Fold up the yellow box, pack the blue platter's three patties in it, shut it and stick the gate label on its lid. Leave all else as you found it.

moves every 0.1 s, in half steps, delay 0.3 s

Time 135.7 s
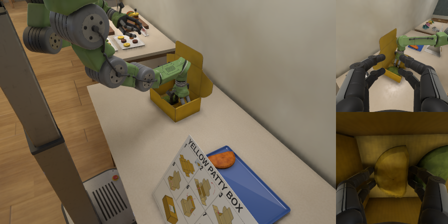C540 R513698498500600500443499582079t518452647i518547647m482547647r482452647e468614440 L456610549582538458454500411030t518523647i518477646m482477647r482523647e386596501

R499412497
R503398492500498500500t500498500i500504500m500504500r500497500
R520404470502494497500t500492500i500509500m500509500r500492500
R539420447506492495500
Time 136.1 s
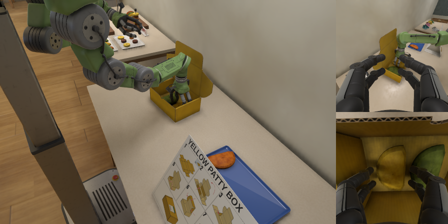C540 R513690498500600500443500582079t518452647i518547647m482547647r482452647e467614438 L456610549582538457454500411030t518523647i518477646m482477647r482523647e386596501

R549430429508492496500
R550434423508492496500
R547440418507494493500
R543446416507498493500
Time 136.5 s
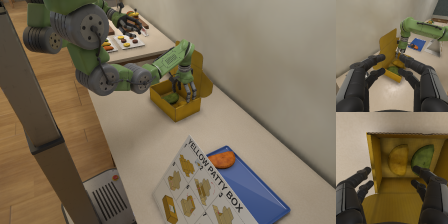C540 R519671492503600504440498580094t518445647i518555647m482555647r482446647e465612433 L456610549582537457454500411030t518523647i518477646m482477647r482523647e386596501

R537456407509504494500e493510454 Le502498501
R529470401509510494500
R518490396508518496500
R510506393509524497500
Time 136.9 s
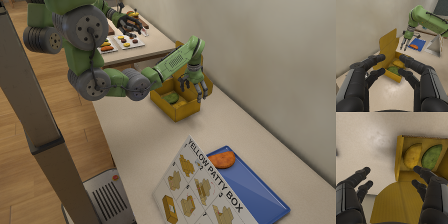C540 R529659475507599511437496578096t518444647i518556647m482556647r482445647e464612423 L456610549582538457454500411030t518523647i518477646m482477647r482523647e386596501

R505522394508528498500
R504532399504530501500
R513536400501526503500
R525534400497522505500
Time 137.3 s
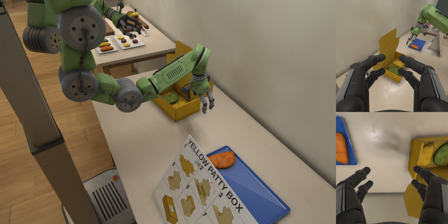C540 R533658453512598517448491585096t518444647i518556647m482556647r482445647e458616412 L456610549582538457454500411030t518523647i518477646m482477647r482523647e386596501

R538530405493518507500
R546528408489514509500
R554524411488510511500
R561520415488506511500
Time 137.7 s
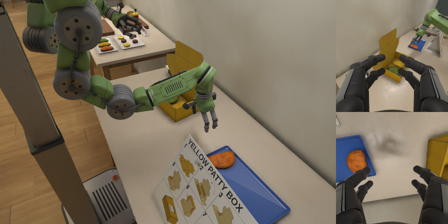C540 R536664434513598516463490592096t518444647i518556647m482556647r482445647e454618405 L456610549582538458454500411030t518523647i518477646m482477647r482523647e386596501

R568518418485504511500
R566514424482502512500
R541506455
R513500485
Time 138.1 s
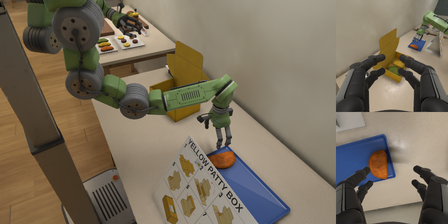C540 R549671413504600507472495596096t518444647i518556647m482556647r482445647e467616403 L456610549582538458454500411030t518523647i518477646m482477647r482523647e386596501

hold
hold
hold
hold
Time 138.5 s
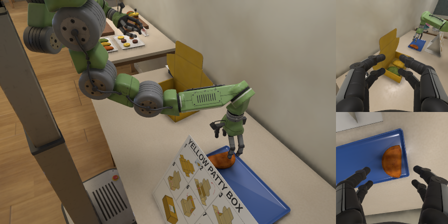C540 R556672404500600501473499596096t518444647i518556647m482556647r482445647e479612402 L457610549582538458454500411030t518523647i518477646m482477647r482523647e386596501

R501500503
R501500503
hold
R497498501
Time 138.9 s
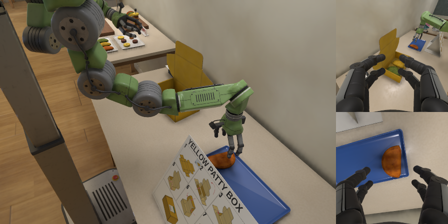C540 R556672405500600500473500596096t518444647i518556647m482556647r482445647e478613402 L456610549582538458454500411030t518523647i518477646m482477647r482523647e386596501

hold
hold
R498536499500498500500
R498574496
R497592493500496500500
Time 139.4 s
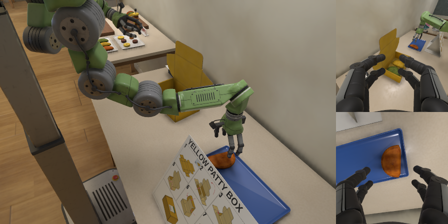C540 R556672405500600500473500596096t518444647i518556647m482556647r482445647e478613402 L456610549582538458454500411030t518523647i518477646m482477647r482523647e386596501

R499586494
R498572496
R497554498t500504500i500498500m500498500r500502500
R500528493t500507500i500496500m500496500r500505500
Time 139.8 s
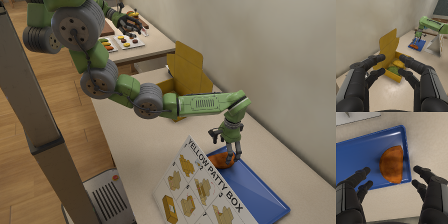C540 R556685405500600500471499596096t518444647i518556647m482556647r482445647e479615402 L456610549582538458454500411030t518523647i518477646m482477647r482523647e386596501

R501510488t500505500i500496500
R500506490i500495500m500496500
R499508497t500499500m500497500r500503500
R500506500t500503500i500492500m500492500r500509500
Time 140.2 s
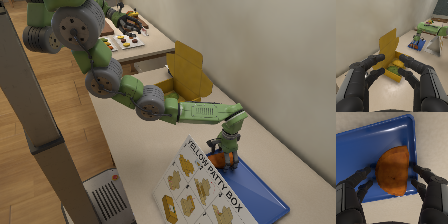C540 R556696404500600501470499596092t518447647i518555647m482555647r482446647e481617402 L456610549582538458454500411030t518523647i518477646m482477647r482523647e386596501

R498504499t500507500i500487500m500487500r500513500
Rt500508500i500488500m500488500r500512500
Rt500498500i500504500m500504500r500494500
Ri500499500m500499500r500501500
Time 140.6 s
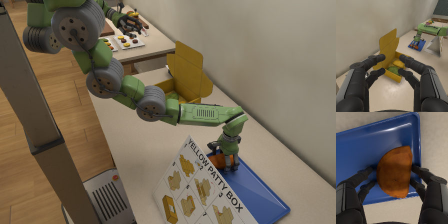C540 R556698403500600500470500596085t518449647i518550647m482550647r482451647e481617402 L456610549582538458454500411030t518523647i518477646m482477647r482523647e386596501

Rt500500499i500493500m500494500r500507500
Rt500507500i500486499m500486499r500515499
Rt500508500i500486499m500486499r500515499
hold
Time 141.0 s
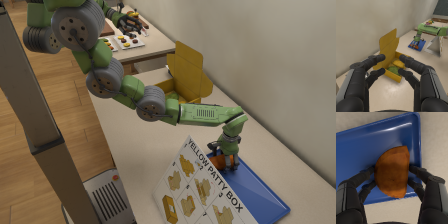C540 R556698403500600500470500596078t518452647i518546647m482546647r482454647e481617401 L456610549582538458454500411030t518523647i518477646m482477647r482523647e386596501

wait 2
R498498499
R498494499
R498482499
R498468499m500491499
R497448501
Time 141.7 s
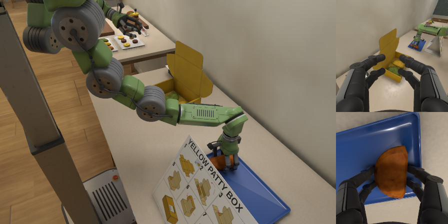C540 R556698403500600500471500596069t518456647i518540647m482541647r482457647e481617402 L456610549582538458454500411030t518523647i518477646m482477647r482523647e386596501

R497432505502500501500
R495424525508498503500
R489424548514494505500
R477434569513492506500e493490514
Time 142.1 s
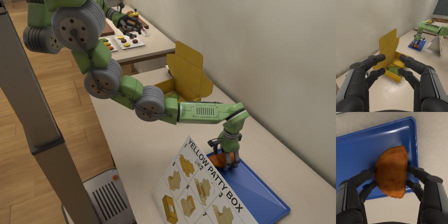C540 R556692403500600500471500596068t518456647i518540647m482540647r482457647e479617401 L456610549582538458454500411030t518523647i518477646m482477647r482523647e386596501

R465450583508492506500i500492499e483496522
R457462592505490503500e476500527
R453468594502490501500
R451474593499490502500
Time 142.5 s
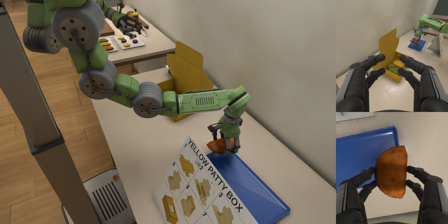C540 R554677412498600507468493594068t518456647i518540647m482540647r482457647e478614403 L456610549582538458454500411030t518523647i518477646m482477647r482523647e386596501

R448478593499490502500
R448480593499490502500
R449484591496490502500
R448486593496490502500
